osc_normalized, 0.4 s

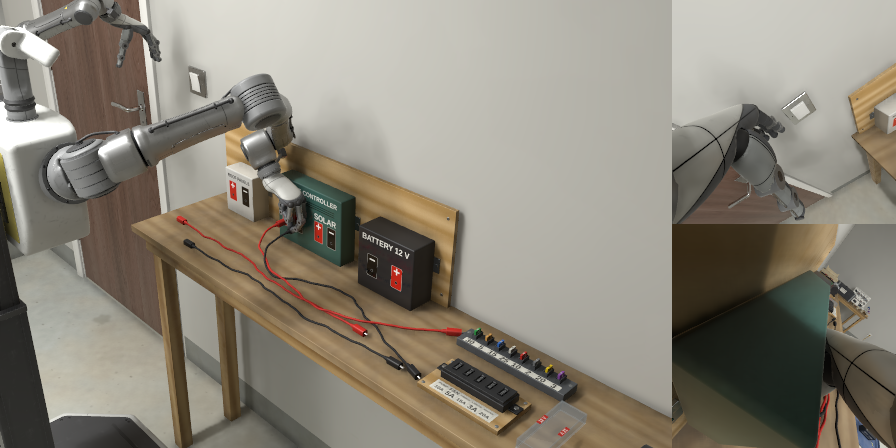R 624 -257 933, 4 1 -100, 7 -100 0, 6, tips 17 39 134, 25 62 135, 6 61 134, -11 46 60. L 553 353 1277, 0 0 -100, -100 0 0, 104, tips 9 10 133, 25 -112 135, 6 -113 135, -11 -113 131. Base. Camera -545 -1643 1859, 62 64 -45, 72 -69 1

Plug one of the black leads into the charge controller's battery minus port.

[0.037, -0.002, 0.002, 0.000, 0.000, 0.000, 1.00, 0.000, 0.000, 0.000, 0.000, 0.000, 0.000, 0.000, 0.000, 0.000, 0.000, 0.000, 0.000, -0.005, 0.000, 0.002, 0.000, 0.000, 0.000, -1.00, 0.000, 0.000, 0.000, 0.000, 0.000, 0.000, 0.000, 0.000, 0.000, 0.000, 0.000, 0.000, -0.002, 0.000, -0.001]
